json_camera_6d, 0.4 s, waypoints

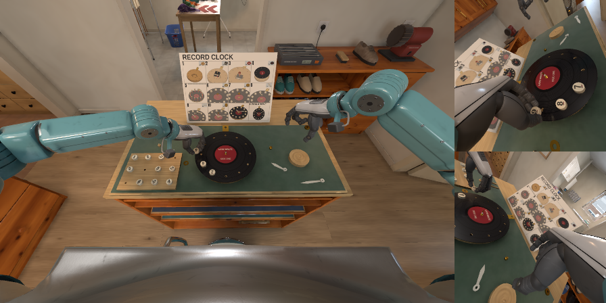R 233 -72 509, 0 57 82, -51 -71 49, 47, tips 15 5 124, 15 89 124, 6 43 74. L -119 -10 583, 0 58 82, -74 54 -39, 15, tips 16 -29 125, 24 -58 126, 7 -59 126. Base. Head 0 55. Camera 551, 0 -57 -82
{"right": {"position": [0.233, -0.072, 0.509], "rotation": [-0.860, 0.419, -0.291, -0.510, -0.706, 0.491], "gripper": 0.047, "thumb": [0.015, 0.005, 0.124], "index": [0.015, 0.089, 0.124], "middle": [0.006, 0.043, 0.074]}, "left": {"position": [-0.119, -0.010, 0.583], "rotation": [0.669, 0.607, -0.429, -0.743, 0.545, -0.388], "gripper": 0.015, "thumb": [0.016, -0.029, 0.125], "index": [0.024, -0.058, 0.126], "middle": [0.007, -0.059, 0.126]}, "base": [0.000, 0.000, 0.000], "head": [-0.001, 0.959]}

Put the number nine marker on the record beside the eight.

{"right": {"position": [0.233, -0.072, 0.508], "rotation": [-0.863, 0.408, -0.297, -0.504, -0.708, 0.494], "gripper": 0.047, "thumb": [0.015, 0.005, 0.124], "index": [0.015, 0.089, 0.124], "middle": [0.006, 0.044, 0.075]}, "left": {"position": [-0.107, -0.006, 0.595], "rotation": [0.666, 0.610, -0.429, -0.746, 0.546, -0.381], "gripper": 0.000, "thumb": [0.017, -0.035, 0.124], "index": [0.023, -0.054, 0.125], "middle": [0.006, -0.058, 0.125]}, "base": [0.000, 0.000, 0.000], "head": [-0.004, 0.960]}
